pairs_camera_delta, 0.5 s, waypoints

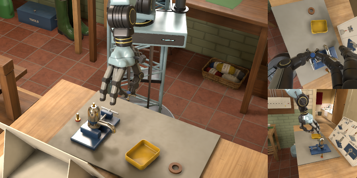R -22 7 1525, 7 94 34, -76 27 -59, 15, tips 0 -20 174, 30 95 176, 0 19 177, -30 95 176. Base. Camera 1144, 4 -78 -63

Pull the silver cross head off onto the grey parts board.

position x=+76 y=+52 z=+77 rotation rx=+1.4 ry=-0.8 rz=-4.7 grip=-15 thumb thumb_x=+0 thumb_y=+28 thumb_z=-14 index index_x=+0 index_y=+1 index_z=+0 middle middle_x=+0 middle_y=-45 middle_z=-26 ring ring_x=+0 ring_y=+1 ring_z=+0 | base forward=+0 left=+0 turn_left=+0.0
